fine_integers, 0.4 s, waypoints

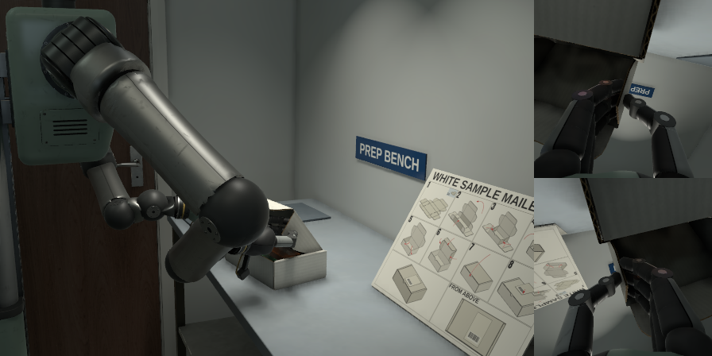R 498 -94 1004, 91 39 -14, -37 92 14, 0, tips 0 -10 144, 23 4 146, 0 5 146, -23 7 147. L 471 111 1006, 98 -10 -15, 8 99 -14, 0, tips 0 8 144, 23 -6 146, 0 -7 147, -23 -9 147. Base. Camera -32 -1188 1391, 39 90 -21, 92 -40 0
49768,-9395,100364,-2261,17141,3998,0,0,-976,14395,2303,444,14619,0,545,14643,-2303,660,14650,47076,11125,100585,-326,17196,-1817,0,0,778,14397,2303,-607,14646,0,-710,14686,-2303,-853,14672,0,0,0

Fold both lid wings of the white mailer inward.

49798,-9501,100369,-2678,17047,3970,0,0,-1083,14398,2303,551,14623,0,650,14647,-2303,767,14654,47128,11032,100350,-261,17126,-1782,0,0,-867,13542,2303,327,14220,0,490,14086,-2303,445,14073,5,24,-2
